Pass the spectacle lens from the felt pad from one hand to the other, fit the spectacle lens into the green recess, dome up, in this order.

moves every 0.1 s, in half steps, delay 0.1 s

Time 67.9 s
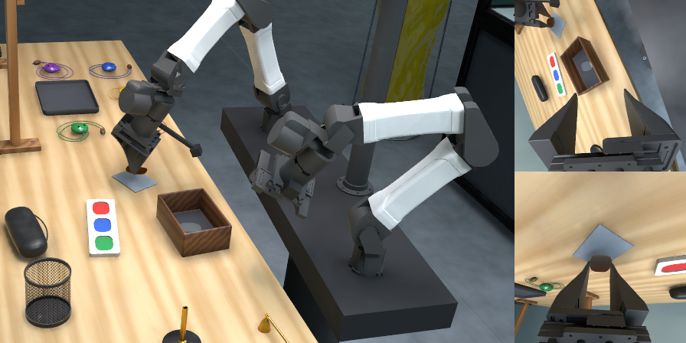C530 R458739658454589504478494403033 L529705599449579534585552506075

R549446444437514428500 L390480525485524580497
R556446436434514420500 L391476530487526581500
R560446426433514417500 L393470535488526583500
R563446423432514413500 L395462535489528586500
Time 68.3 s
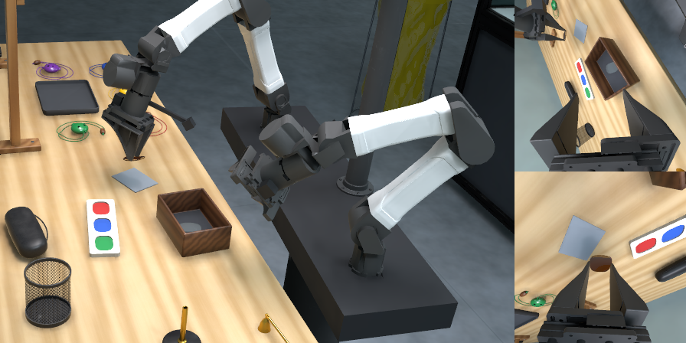C530 R458728652473594481469473409033 L516706602432563537566575495072

R561442422433514411500 L397454536489528588500
R558434424435516412500 L402450534488526589500
R551426425435516412500 L406444535489524592500
R549420426436516410500 L405434537488524596500
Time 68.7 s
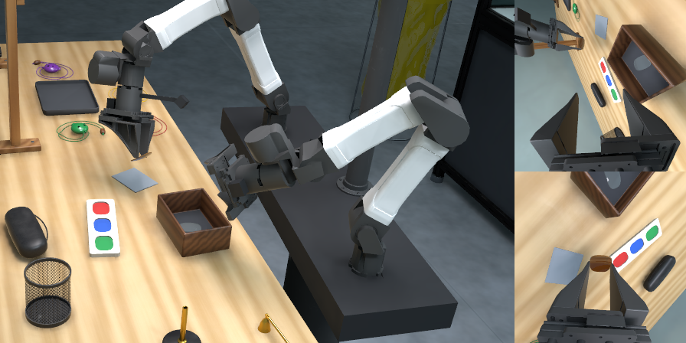C530 R463722642503589454454460421033 L502705605419542541540591486072

R544418427437514410500 L404422541489522598500
R543422424437512410500 L404422539489516592500
R544430422439510411500 L402418538491508582500
R537436430447508420500 L411424539493504564500
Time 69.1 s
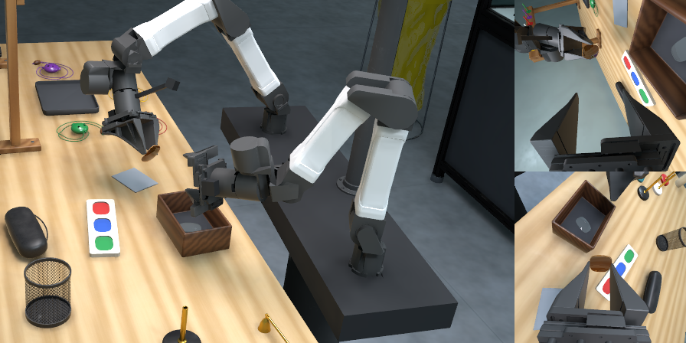C530 R469713632528567431436460435033 L489706609413518546510597479072

R527444444454506434500 L428444537495502541500
R521462461467502451500 L448468532
R508478478478502466500 L459486525
R497484490487502482500
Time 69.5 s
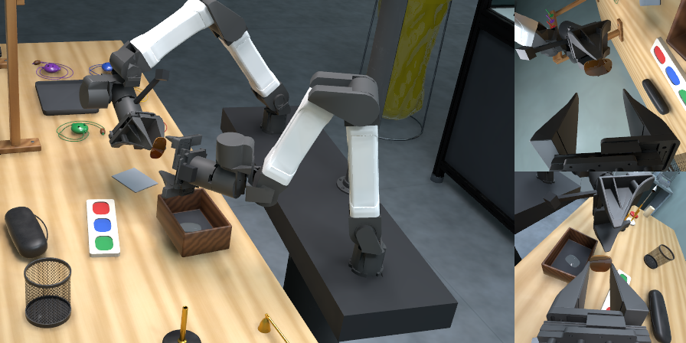C530 R474704624542540418423468445033 L478699615413500549487597478072

R492484499492504493500 L478494509
R491490501496502499500 L489484502499498508500
R493492502 L496474500503498510500
L497472501
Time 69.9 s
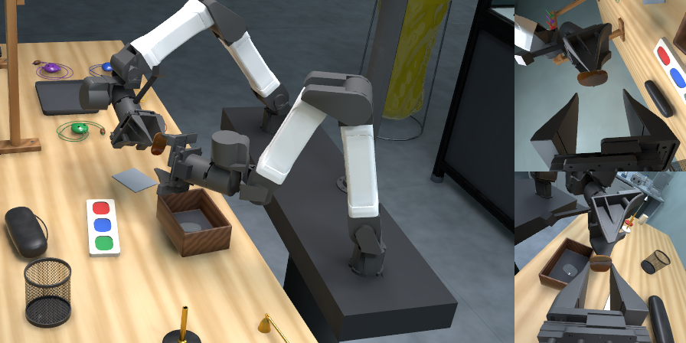C530 R474701624543534416421470447033 L476699616413499549487596477072

hold
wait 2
L495488513505496508496
L492498522508492507494
L491500531512490509500
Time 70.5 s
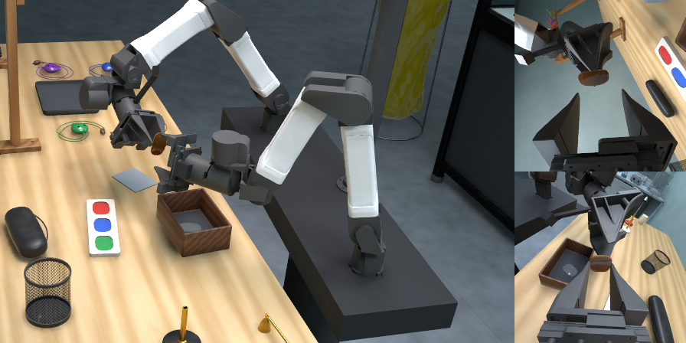C530 R474701624543534416421470447033 L476698617413498549485596478066

L490504533512488507500
L490502526512486507500
L491492518512486509500
L490488509512488509500
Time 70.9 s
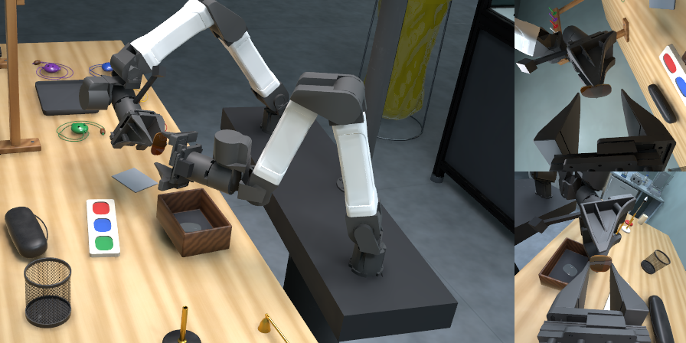C530 R474701624543534416421470447033 L476700622412495546484597481066

L493490502
L493492495505494504500
L496492494500496504500
L496494494
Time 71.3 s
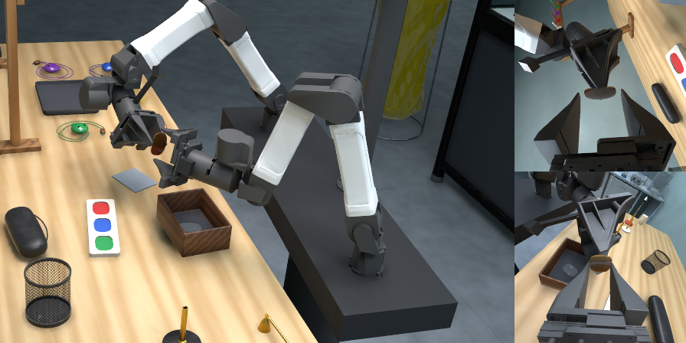C530 R474701624543534416421469447033 L475698623410491544482597483066

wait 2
L497494497501498503497
hold
L499494497501498503497
hold
L499494497499498502497
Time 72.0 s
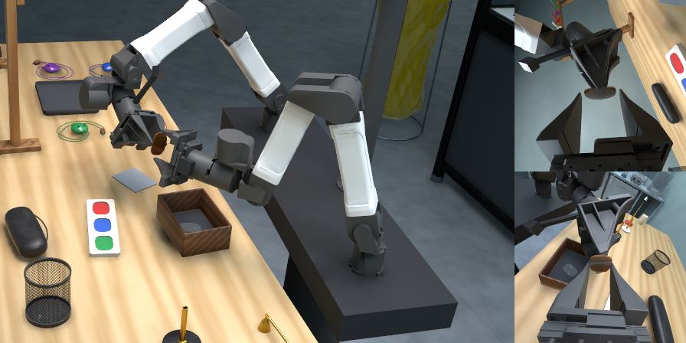C530 R474701624543534416421469447033 L475698623410491544482597483061

hold
L497496497499498502497
hold
L497496497501498503497
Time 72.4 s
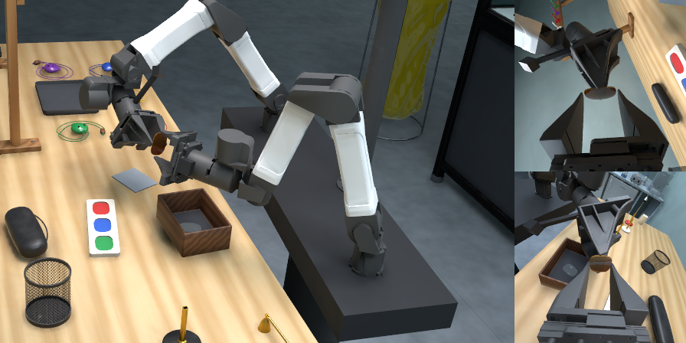C530 R474701624543534416421469447033 L475698623410491544482597483055

hold
L499494497501498503497
hold
L499494497501498503497
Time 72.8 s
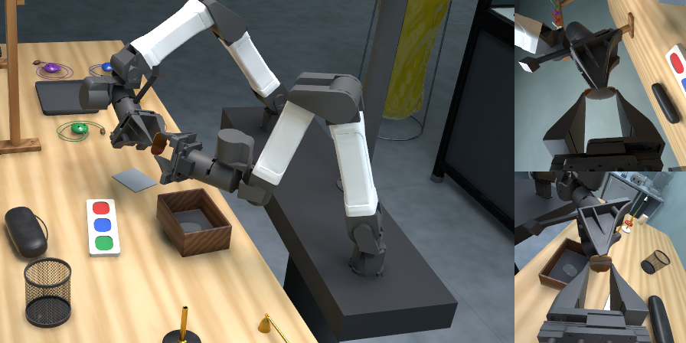C530 R474701624543534416421469447033 L475698623410491543482597483050

hold
hold
hold
R496494500496500499515
hold
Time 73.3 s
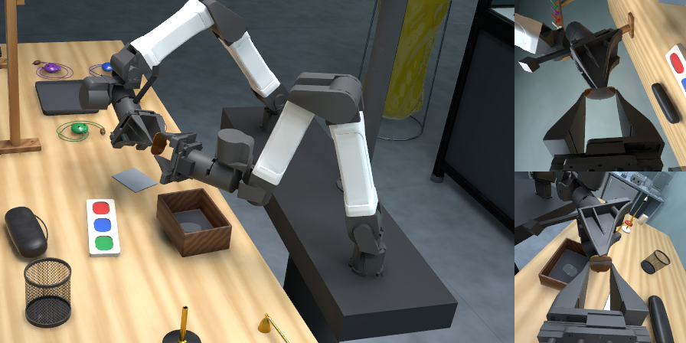C530 R474701624543534416421469447037 L475698623410491544482597483049

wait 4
R489500513497500497500 L506502489496500499500
R481508527499500497500 L508508478489498494500
R475512550504498508500 L486514456471488485500
R472514569506494524500 L460522436452476474500
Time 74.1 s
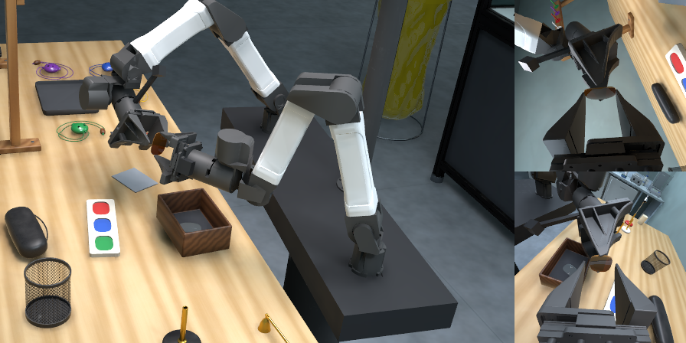C530 R473701624543534416421469447048 L475698622410491543482597482049

R491504576505488551500 L443534423433472462500
R514492576503482578500 L431552421420474451500
R535488573506476594500 L435588418412480439500
R546476573505472602500 L449632413407486425500
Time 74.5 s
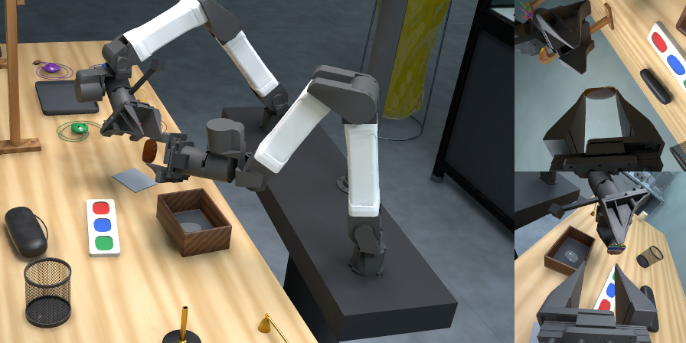C530 R469703633538540417427459446048 L469699615407509535494592461049

R538476563505472596500 L463652409404492415500
R523492551506476581500 L469658407404498409500
R509512540508484559500 L480658405405506405500
R499520525 L492648401408512404500
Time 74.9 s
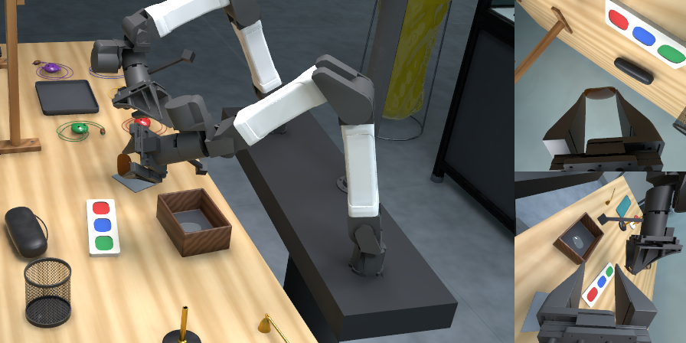C530 R476697641528555421455435439048 L456707607411541520517570431049

R498518512506494519500 L504634399412518403500
R499508504501496509500 L511624402418524405500
R500502500500498504500 L524626413433522417500
L540628427449518432500
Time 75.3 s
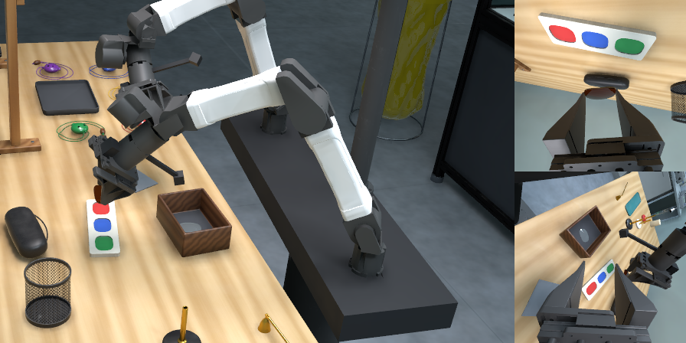C530 R477699643525560424464433435048 L445722597433575501530527409049

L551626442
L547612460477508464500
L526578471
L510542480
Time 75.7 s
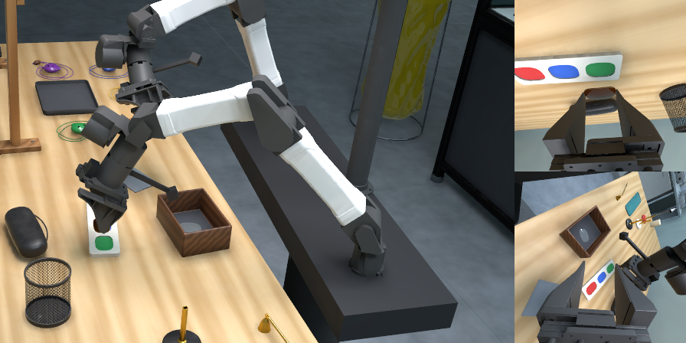C530 R477699643525560424464433435048 L449736591450587492528507404049

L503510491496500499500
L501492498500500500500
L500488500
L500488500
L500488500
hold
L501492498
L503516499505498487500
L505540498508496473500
